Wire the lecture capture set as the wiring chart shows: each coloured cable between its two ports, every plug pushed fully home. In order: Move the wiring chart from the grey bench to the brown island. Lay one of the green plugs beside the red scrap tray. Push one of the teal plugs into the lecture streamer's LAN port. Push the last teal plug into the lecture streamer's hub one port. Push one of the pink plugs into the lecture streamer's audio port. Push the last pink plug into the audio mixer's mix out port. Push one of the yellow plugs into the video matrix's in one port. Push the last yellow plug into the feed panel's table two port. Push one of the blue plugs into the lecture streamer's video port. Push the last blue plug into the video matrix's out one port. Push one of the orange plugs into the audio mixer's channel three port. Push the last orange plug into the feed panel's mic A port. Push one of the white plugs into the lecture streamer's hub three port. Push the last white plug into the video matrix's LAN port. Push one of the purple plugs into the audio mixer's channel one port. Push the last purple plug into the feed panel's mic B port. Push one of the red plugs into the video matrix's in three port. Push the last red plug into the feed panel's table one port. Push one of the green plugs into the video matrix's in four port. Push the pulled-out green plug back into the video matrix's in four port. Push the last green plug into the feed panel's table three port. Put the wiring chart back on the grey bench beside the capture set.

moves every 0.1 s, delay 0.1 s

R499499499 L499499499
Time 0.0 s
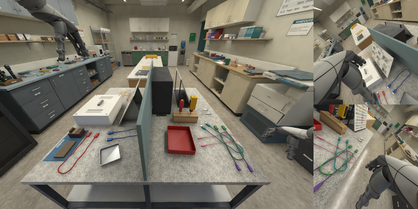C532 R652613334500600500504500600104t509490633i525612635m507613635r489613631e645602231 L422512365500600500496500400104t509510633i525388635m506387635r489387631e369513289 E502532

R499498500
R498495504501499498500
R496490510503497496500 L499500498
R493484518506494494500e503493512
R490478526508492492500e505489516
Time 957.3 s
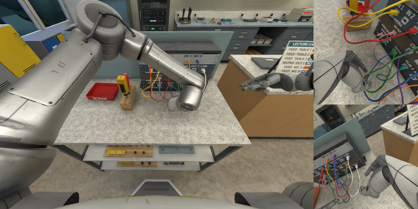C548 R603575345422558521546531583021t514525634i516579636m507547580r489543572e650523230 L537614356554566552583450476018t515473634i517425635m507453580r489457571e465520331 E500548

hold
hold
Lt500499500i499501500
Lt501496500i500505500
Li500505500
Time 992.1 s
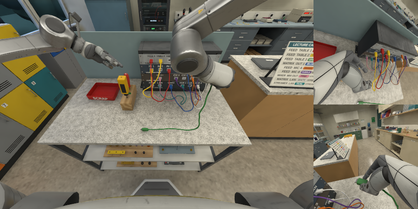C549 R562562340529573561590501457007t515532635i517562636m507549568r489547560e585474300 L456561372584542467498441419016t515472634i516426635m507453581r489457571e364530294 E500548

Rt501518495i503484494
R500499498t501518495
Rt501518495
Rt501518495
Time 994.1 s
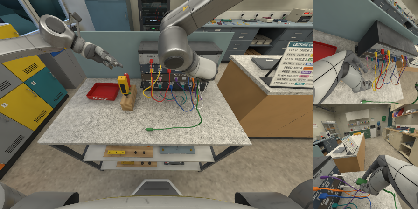C549 R548563352518575563596499473007t515532635i518562636m507549568r489547560e575476305 L456561372584542467498441419016t515472634i516426635m507453581r489457571e364530294 E500548

R479510535499487501500t503532488i506470485
R483514536499487501500t504535486i505467483
R487517537499489501500t504535486
R491520537500492501500t504535486
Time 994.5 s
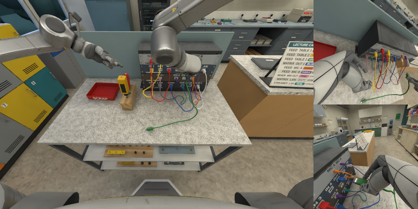C549 R537568369505577563600500493007t515532635i517561636m507549568r489547560e570482312 L457561372584543467498441419016t515472634i516426635m507453581r489457571e364530294 E500548

R495522536t504535486
R500523534500498500500t504535486
R503523532t504535486
R506522527t504535486e493521514
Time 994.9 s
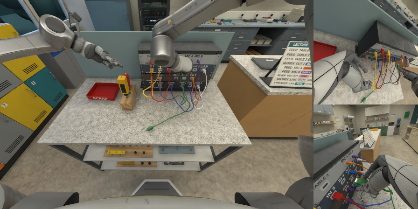C549 R534576382502578562600500497007t515532635i517561636m507549568r489547560e568489318 L457561372584543467498441419016t515472634i516426635m507453581r489457571e364530294 E500548

R507519522t504535486
R507516517t504535486
R507514514t504535486
R506512511t504535486
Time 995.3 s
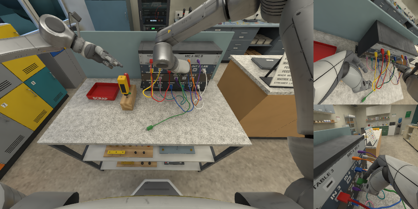C549 R537585393502578562600499498007t515532635i517561636m507549568r489547560e566498323 L457561372584543467498441419016t515472634i516426635m507453581r489457571e364530294 E500548

R505508508t503533487i506470485
R503504503t502525492i504477490m500500499r500500499
Rt501518495i503484494
Rt501518495
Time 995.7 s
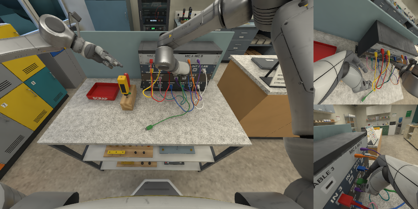C549 R538588396502578563600500498007t515532635i519562636m507549567r489547560e566500324 L456561371584542467498441419016t515472634i516426635m507453581r489457571e364530294 E500548

Rt501518495
Rt501518495
Rt502518495
Rt502518495r500500501
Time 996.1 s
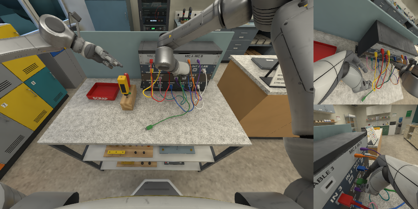C549 R538588396501578563600500498007t515531635i518562636m507549567r489547559e566500324 L456561372584542467498441419016t515472634i516426635m507453581r489457571e364530294 E500548

Rt502518495
Rt502518495
Rt502518495m500500501
Rt502518495
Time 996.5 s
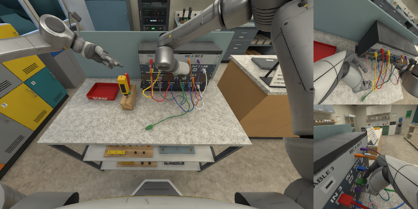C549 R538588396501578563600500498007t515531635i518562636m507549567r489547560e566500324 L457561372584542467498441419016t515472634i516426635m507453581r489457571e364530294 E500548

Rt502518495
Rt502518495
R501499499t502518495
R501498501500500501500t502518495
R501497503499501501500t502518495
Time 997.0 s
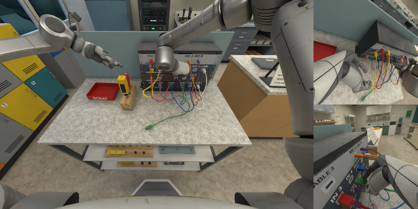C549 R538588396501578563600500498007t515531635i518562636m507549568r489547560e566500324 L456561372584542467498441419016t515472634i516426635m507453581r489457571e364530294 E500548

R501497504498502501500t502518495
R501497505497502501500t502518495
R501498505t502518495
R501499504499500501500t502518495
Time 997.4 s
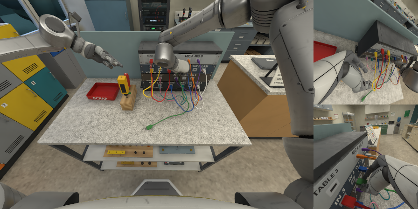C549 R538587399502580560600501496007t515531635i518562636m507549568r489547560e566501325 L456561372584542467498441419016t515472634i516426635m507453581r489457571e364530294 E500548

R501499504499500501500
R502499505
hold
hold
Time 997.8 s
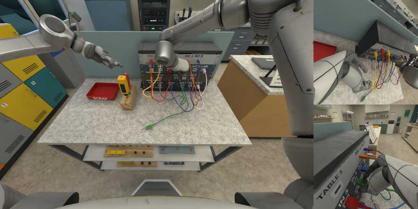C549 R538588401501581559600502495007t515531635i518562636m507549568r489547560e566502325 L456561372584542467498441419016t515472634i516426635m507453581r489457571e364530294 E500548

R501499500t503522494i503480492
Rt503525492i503477490
Rt503528490i503474488
Rt504530489i502470486
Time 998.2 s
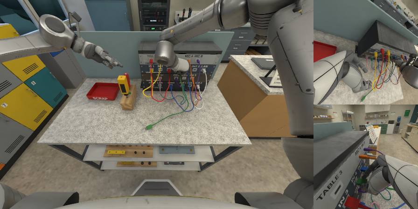C549 R538588401501581559600502495007t516532635i521562636m507549568r489547560e566502326 L456561372584543467498441419016t515472634i516426635m507453581r489457571e364530294 E500548

Rt505533487i503468483
Rt505535486i505467483
Rt505535486
Rt505535486
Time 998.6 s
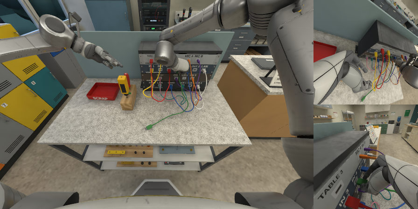C549 R538588401501581559600502495007t515532635i517562636m507549568r489547560e566502325 L457561372584542467498441419016t515472634i516426635m507453581r489457571e365530294 E500548

Rt505535486
Rt505535486
Rt505535486
Rt505535486
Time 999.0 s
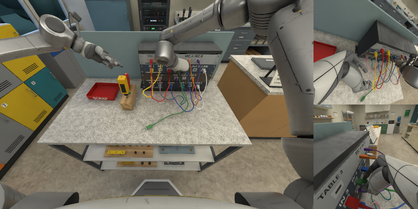C549 R538588401501581559600502496007t515532635i517562636m507549568r489547560e566502325 L457561372584542467498441419016t515472634i516426635m507453581r489457571e364530294 E500548

R501499501t505535486
R501499503t505535486
R501500504t505535486
R502501505t505535486
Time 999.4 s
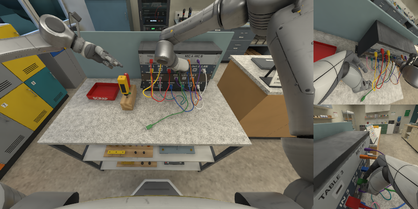C548 R538587402501581559600502496007t515532635i517562636m507549568r489547560e566503326 L456561372584543467498442419016t515472634i516426635m507453581r489457571e364530295 E500548

R502501507t505534486
R501500507t505535486
R501500507t505535486
R502503506t505534486
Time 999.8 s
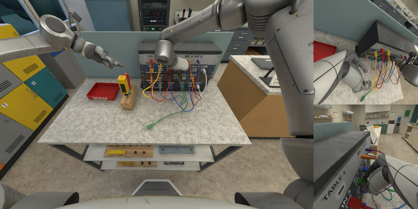C548 R538587404501581559600502495006t516532635i517562636m507549568r489547560e565504327 L457561372584542467498442419016t515472634i516426635m507453581r489457571e365530295 E500548

R502502504t505534486
R501498504t505534486
R501499504t505534486
R502500504t505534486
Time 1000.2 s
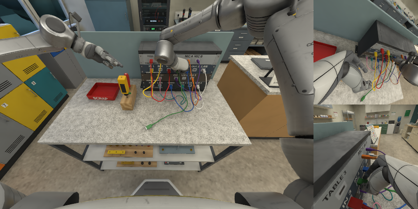C548 R538588404501581559600502496006t516533635i517562636m507549568r489547560e565504327 L456561372584543467498442419016t515472634i516426635m507453581r489457571e364530295 E500548

Rt505534486
Rt504534486
R501500504t504534486
Rt504534486
Rt504534486
Rt504534486
Rt504531488i506470485 L501499499500500501500t500502500i500499500
R501499502t501514496i502486495 L508500492503497504500
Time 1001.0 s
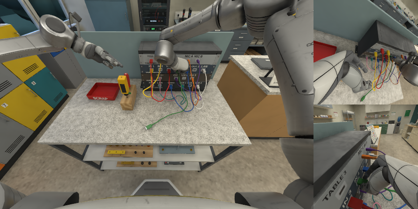C548 R538588404501581559600502496006t516533635i517562636m507549568r489547560e565504327 L456561372584543467498442419016t515472634i516426635m507453581r489457571e364530295 E500548

R501499500t500499500i501500500 L519501481506493509500e499478490
Ri501500500 L529502470508489514500
Rt500499500i500500499 L533502463509487517500
Rt500499500 L535505459509485520500
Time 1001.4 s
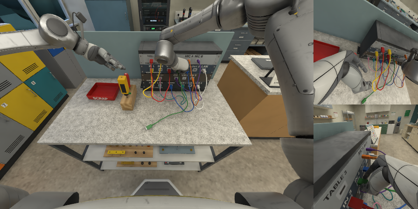C549 R538588403501581559600502496009t515531635i517565637m507549568r489547560e566504326 L463562365581554478511448415018t515474634i516425635m507453581r489457571e365522291 E500548

Rt500499500i500501500 L535509458507484522500
R501492494501500500500t499495500i499505500m500499502r500499502 L533515460505482524500
R499484489t499494499i499511499m500501504r500498505 L531521463503481525500
R498475482502499500500i499509499m500500505r500497507 L529526465501481525500
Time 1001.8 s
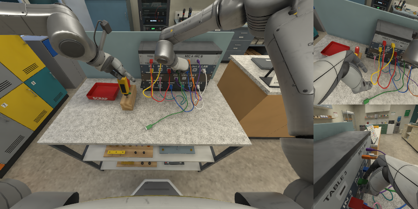C549 R538586402501580560600502496014t515528635i517567636m507548569r489546562e566501325 L477569348562579504548467418019t515474634i516425635m507453581r489457571e382500300 E500548

R497470477502499499500t500499500i500505500m500499504r500498507 L525531467499481523500e590473551
R496467470503497499500t500502500m500497506r500499505 L519536468498487518500e579488542
R495468464502496499500t500501500i500501500r500500503 L511540470498494511500e556505533
R496471460501488499500m500499504r500500502 L502543472499500505500e535518527
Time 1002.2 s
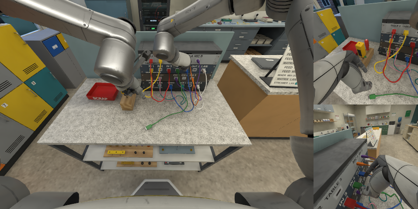C549 R536575394500578562600501498019t514525634i516575636m507547575r489543569e567493320 L483581336538591515570482430019t515474634i516425635m507453581r489457571e407493313 E500548

R496474458500477499500m500500502 L495545475499502502500e522524524
R498479457499470500500m500501502 L492546478499503501500e515529522
R498485455499468500500 L491546482499503501500e511533521
R496493455499467499500m499501502 L492543487500503500500
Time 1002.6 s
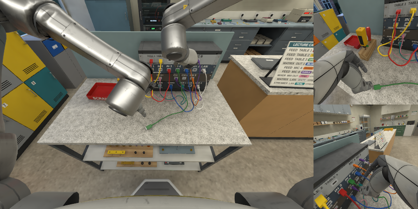C549 R534564375480578560595500532019t514526634i516576635m507546579r489543571e585478304 L482602326535593513569485429019t515474634i516425635m507453581r489457571e420505326 E500548

R493499455499466499500e543494473 L493539491501504498500
R489506457498466499500e540501477 L494533495503504497500
R486511459498467499500e537507483 L496528496503503497500
R485517461499466499500e533513489 L498523498503502498500
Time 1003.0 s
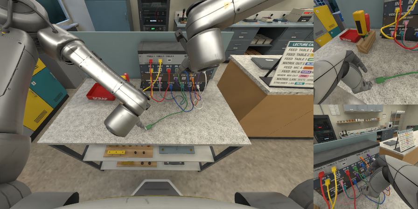C548 R529564359458579546573499568020t514526634i516576635m506547580r489543571e597477296 L479616323537592513565484425019t515474634i516425635m507453581r489457571e421516330 E500548

R485522464499466500500e529516494 L499519498502502498500
R486527469499467500500 L500512499502502498500
R487531475499468499500
R489533481499470499500
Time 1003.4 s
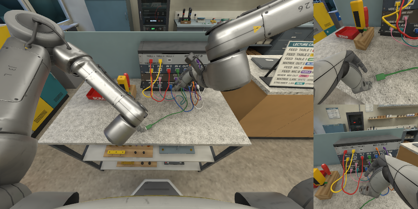C548 R522573343443580521534499594020t514526634i516576635m506547580r489543571e609482293 L479624323541590514562484423019t515474634i516425635m507453581r489457571e421524333 E500548

R491532486499474500500
R493529490500478500500e512527514
R494526493500480500500e510527514
R496518496500487500500e507519510
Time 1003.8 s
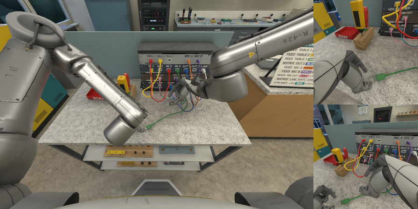C549 R518586336441581498496499600020t514526634i516576635m506547580r489543571e615493297 L479625323541590515561484423019t515474634i516425635m507453581r489457571e421525333 E500548

Re502509505
R499501500500499500500
L499499498
hold
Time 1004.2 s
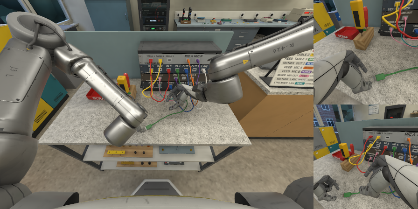C549 R517591335442581491484499599020t514526634i516576635m506547580r489543571e616497299 L479625323541590515561484423019t515474634i516425635m507453581r489457571e421525333 E500548

hold
hold
hold
R498500499 L499499499
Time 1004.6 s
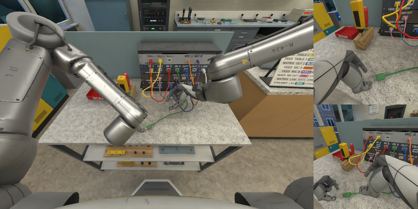C549 R517591335442581491484500599020t514526634i516576635m506547580r489543571e616497299 L479625323541590515561484423019t515474634i516425635m507453581r489457571e421525333 E500548

hold
hold
hold
L501507500502502497500i500499500
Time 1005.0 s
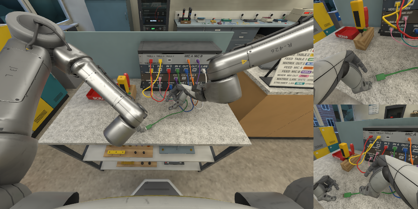C549 R517591335442581491484500599020t514526634i516576635m506547580r489543571e616497300 L479624323541590514561484423019t515474634i516425635m507453581r489457571e421525333 E500548

L502514501504505494500
L503517502505507492500
L505514503505507492500
L507511504503505494500
